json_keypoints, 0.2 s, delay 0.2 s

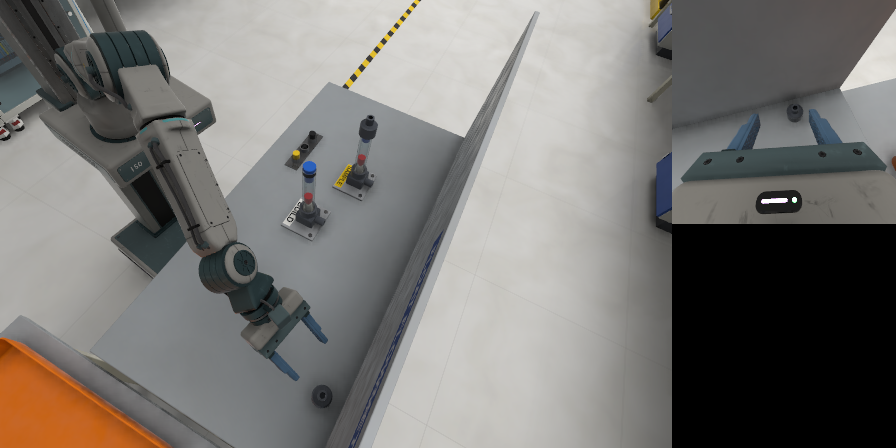R 846 -186 1005, 73 -3 -68, -4 -100 0, 70. Camera 912 -282 1664, -24 46 -85, 81 58 9
{"arm": {"points": [758.5, -182.4, 1086.7, 848.2, -140.8, 1005.0, 844.7, -231.2, 1005.3]}}

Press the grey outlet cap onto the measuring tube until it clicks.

{"arm": {"points": [793.5, -208.4, 1020.9, 885.1, -168.0, 940.8, 880.5, -258.3, 941.0]}}
